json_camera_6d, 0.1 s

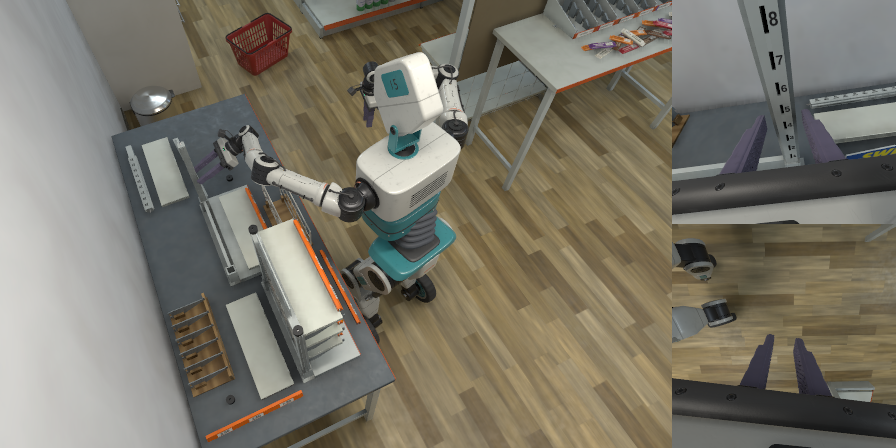R 135 -438 2044, -1 54 84, -27 -81 52, 30. L -541 -194 1897, -80 57 20, -42 -76 49, 54. Base. Camera 1709, -1 -54 -84
{"right": {"position": [0.135, -0.438, 2.044], "rotation": [-0.963, 0.225, -0.150, -0.271, -0.812, 0.517], "gripper": 0.030}, "left": {"position": [-0.541, -0.194, 1.897], "rotation": [-0.432, -0.309, -0.848, -0.421, -0.762, 0.492], "gripper": 0.054}, "base": [0.000, 0.000, 0.000]}

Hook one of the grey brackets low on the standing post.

{"right": {"position": [0.110, -0.462, 2.063], "rotation": [-0.986, 0.110, -0.125, -0.158, -0.852, 0.499], "gripper": 0.030}, "left": {"position": [-0.518, -0.210, 1.891], "rotation": [-0.431, -0.309, -0.847, -0.423, -0.761, 0.493], "gripper": 0.054}, "base": [0.000, 0.000, 0.000]}
